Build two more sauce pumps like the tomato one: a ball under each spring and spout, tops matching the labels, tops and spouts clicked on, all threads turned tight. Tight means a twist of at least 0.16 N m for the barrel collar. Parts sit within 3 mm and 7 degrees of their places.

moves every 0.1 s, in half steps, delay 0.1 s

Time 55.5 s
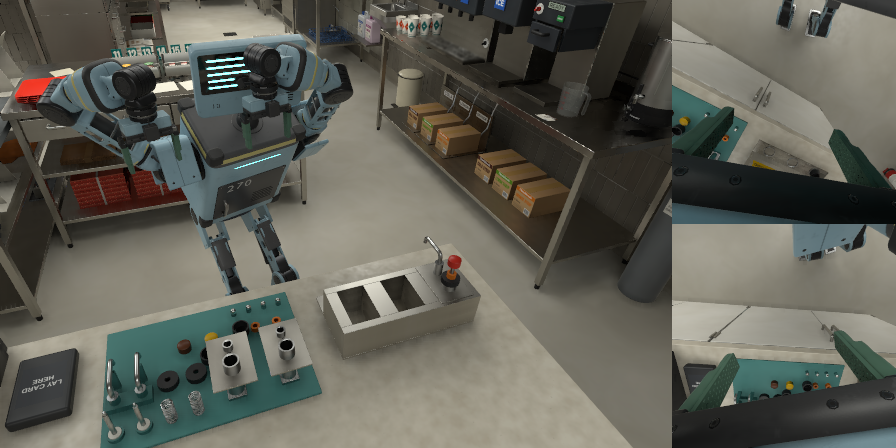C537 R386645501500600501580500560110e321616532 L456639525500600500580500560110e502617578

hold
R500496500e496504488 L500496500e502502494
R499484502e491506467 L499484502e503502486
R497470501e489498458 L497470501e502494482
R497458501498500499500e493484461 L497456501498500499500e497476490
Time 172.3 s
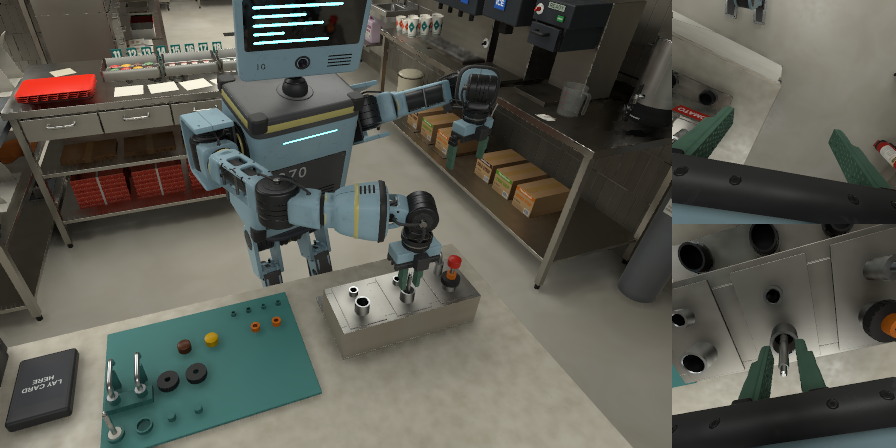C537 R548689441500600500594500534026e471636450 L596656531500600500585500553110e605627604

R494434498
R464444483
R431466467
R410486455
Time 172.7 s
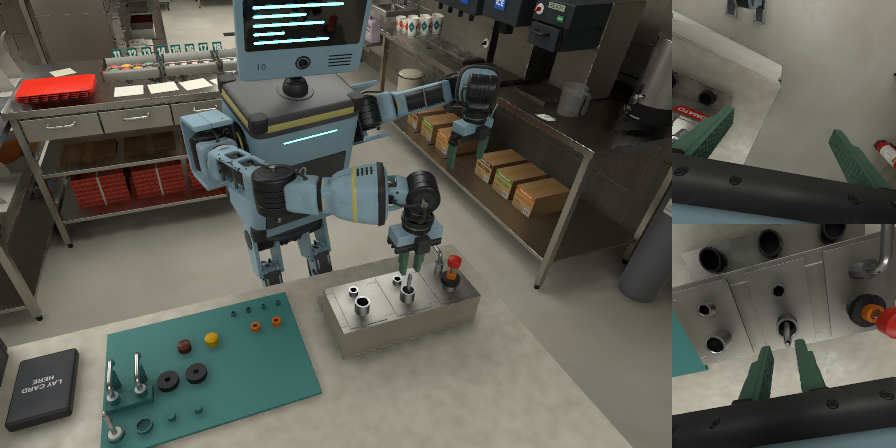C537 R543677438500600500594500534026e464629446 L596656531500600500585500553110e605627604

R404498453e405496451
R403504455e407498458
R405506456e408502467
R405510456e410508472
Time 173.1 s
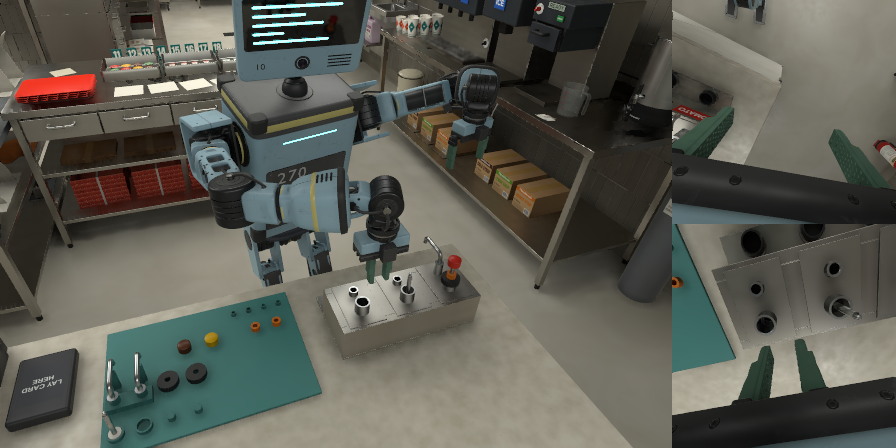C537 R522676428500600500594500534026e443629436 L596656531500600500585500553110e605627604

R406510454e410508479
R404512453e412510484
R404510453e414508491
R405512456
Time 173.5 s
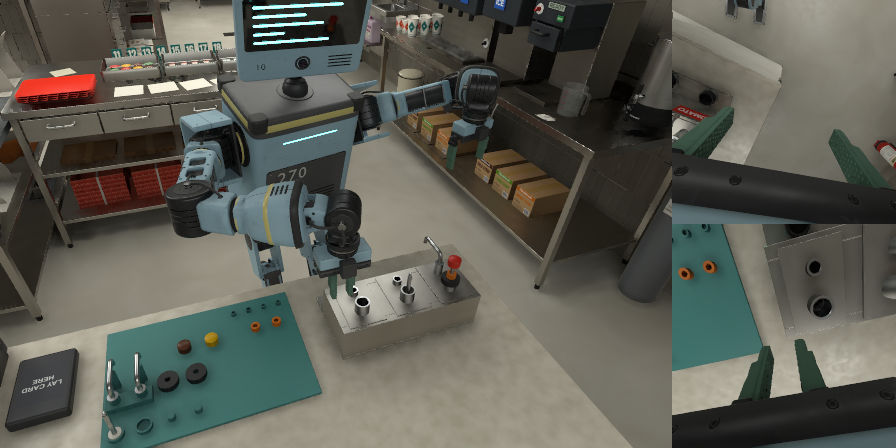C537 R501679418500600500594500534026e423631432 L596656531500600500585500553110e605627604

R405514456
R406514454
R406514454
R405514456e430506511
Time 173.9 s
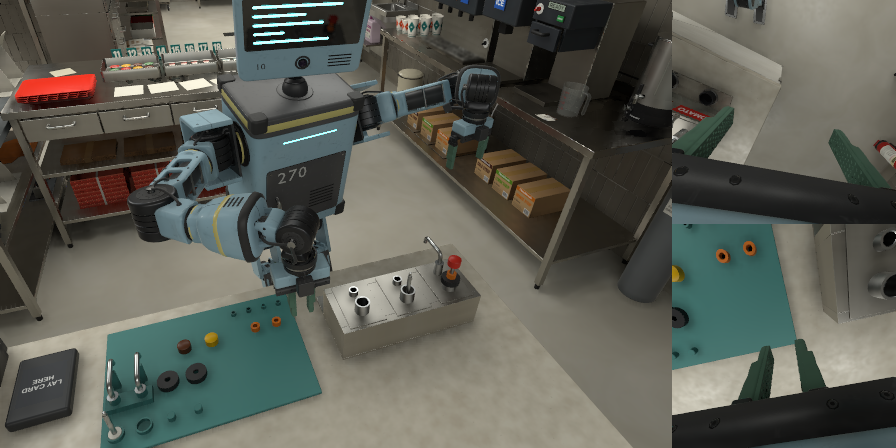C537 R481681408500600500594500534026e405634433 L596656531500600500585500553110e605627604

R405514456e433504515
R408514455e437508516
R406518454e443510518
R406516454
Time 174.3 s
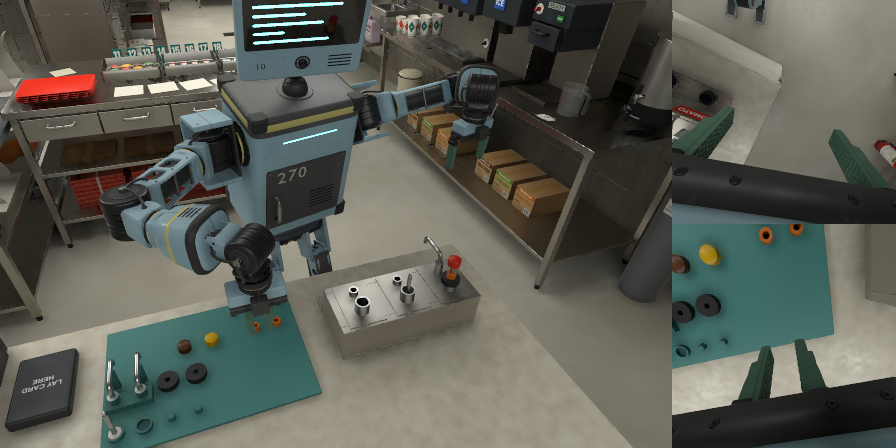C537 R460685397500600500594500534026e391636437 L596656531500600500585500553110e605627604

R408512455
R405520456
R406518454
R406516454
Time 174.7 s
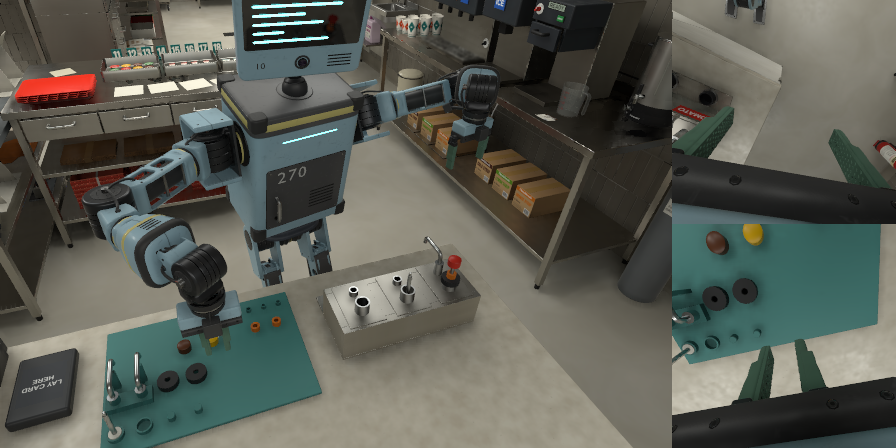C537 R439689387500600500594500534026e382638441 L596656531500600500585500553110e605627604

R407518456
R407518456e479500512
R406518454
R406518454
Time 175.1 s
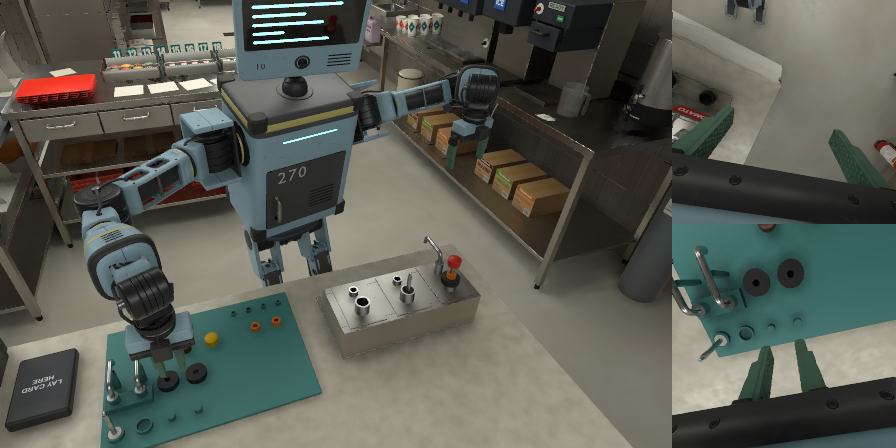C537 R419692377500600500594500534026e377639443 L596656531500600500585500553110e605627604

R407520456
R415518459
R428518464
R448514473
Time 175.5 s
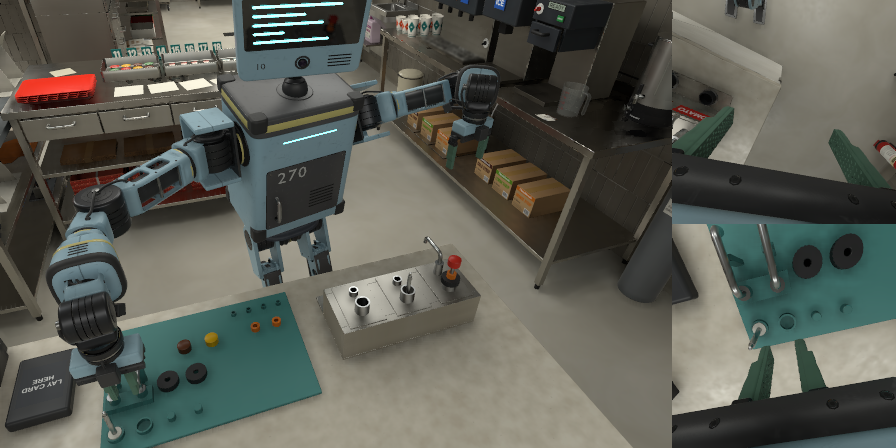C537 R399696368500600501594500534026e379641442 L596656531500600500585500553110e605627604

R468510482
R482506491
R491504495
hold
